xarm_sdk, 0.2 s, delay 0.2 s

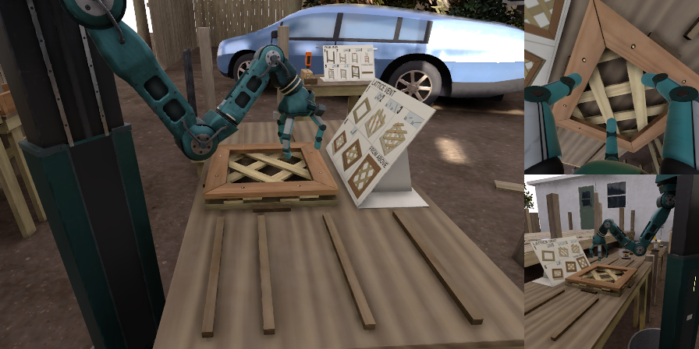R 297 379 986, 1 2 -100, -78 -63 -2, 100, tips 0 -58 152, 50 29 153, -51 29 152. Base. Camera 723 -365 1321, -53 72 -45, 81 59 -1
arm.set_servo_cartesian([297.4, 379.3, 986.5, -178.7, 0.5, -51.1])
arm.set_gripper_position(575)
arm.move_thumb(0.0, -58.2, 152.3)
arm.move_index(50.1, 28.9, 152.6)
arm.move_middle(-51.0, 29.4, 152.2)
base.move(0.0, 0.0, 0.0)

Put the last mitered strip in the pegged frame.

finish()
